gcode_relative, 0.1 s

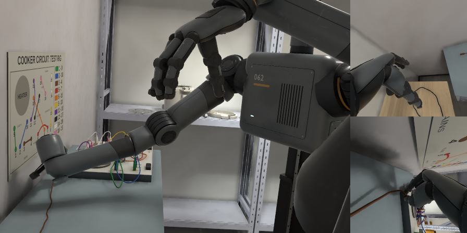R 518 -549 39, -64 -25 -73, 14 -97 21, 0, tips 13 38 123, 24 56 126, 6 45 64, -13 42 57. L 548 184 416, 0 0 -100, -100 0 0, 96, tips 17 13 122, 29 -106 123, 6 -107 125, -18 -107 121. Base. Camera 879 639 468, -55 -82 -17, -84 54 8

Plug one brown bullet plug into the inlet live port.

T1 G91 G1 X-3.4 Y-0.5 Z10.9 A1.1 B-3.2 C1.8 S0.5
T1 M100 (thumb) 1.1 1.5 -1.2
T1 M100 (index) -0.1 -1.4 -1.2
T2 G91 G1 X0.3 Y-0.2 Z0.1
